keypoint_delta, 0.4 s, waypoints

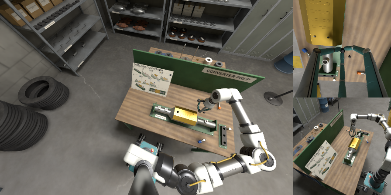R 472 841 301, 1 100 0, 68 -1 73, 12, tips 0 -10 199, 12 7 199, -11 7 199. Base. Camera 993, -1 89 46, 100 1 0

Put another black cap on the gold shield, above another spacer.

R449469468505499506490500490t500509497i486492494m513493495 B500500500
